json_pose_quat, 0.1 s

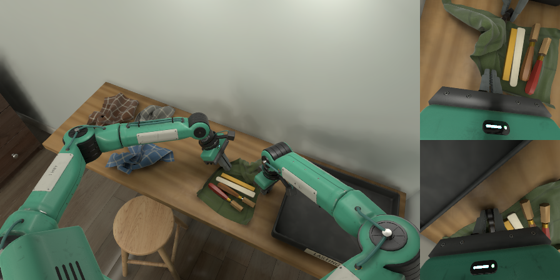R 635 -165 18, 1 -1 -100, -90 43 -1, 18. L 659 -3 17, 1 -54 -84, -100 -1 -1, 4. Base. Camera 133 -191 927, 53 26 -80, 44 -90 0
{"right": {"position": [0.635, -0.165, 0.018], "rotation": [0.002, -0.535, 0.845, -0.005], "gripper": 0.018}, "left": {"position": [0.659, -0.003, 0.017], "rotation": [0.195, 0.681, -0.676, 0.201], "gripper": 0.004}, "base": [0.000, 0.000, 0.000]}

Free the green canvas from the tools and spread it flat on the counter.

{"right": {"position": [0.632, -0.174, 0.019], "rotation": [0.001, -0.534, 0.846, -0.005], "gripper": 0.013}, "left": {"position": [0.659, -0.003, 0.016], "rotation": [0.195, 0.681, -0.677, 0.201], "gripper": 0.007}}
